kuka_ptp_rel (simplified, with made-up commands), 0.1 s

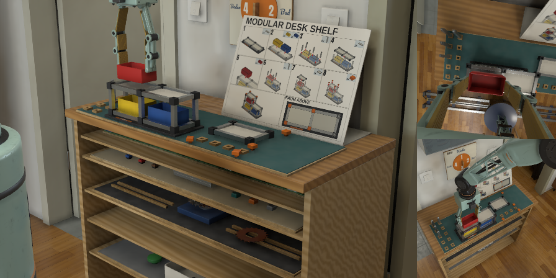R joints -25 39 101 -1 40 25, 735 327 175, -1 -1 -100, 0 -100 1, 107. Torso joints 162. Camera -450 -1080 558, 69 65 -32, 69 -73 -1

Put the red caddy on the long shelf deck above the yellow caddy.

PTP_REL {A1 -0.08, A2 0.07, A3 -0.04, A4 0.01, A5 -0.03, A6 0.07}
GRIP(102.2)
